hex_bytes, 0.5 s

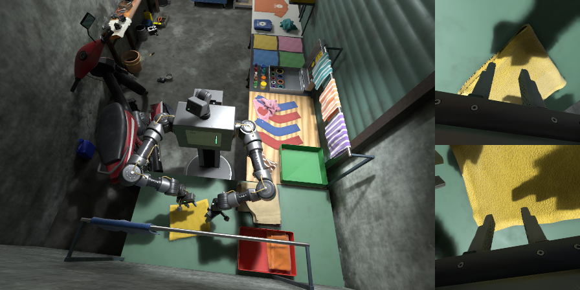R -144 1408 307, 32 92 -23, -95 31 -10, 43. L -24 1407 221, -29 92 -24, -69 -38 -62, 38. Base. Camera 2278, 2 88 48, 100 -2 0

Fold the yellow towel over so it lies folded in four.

7C061A8B073C8753C092A90A8AE8678A781DACFA66800800800
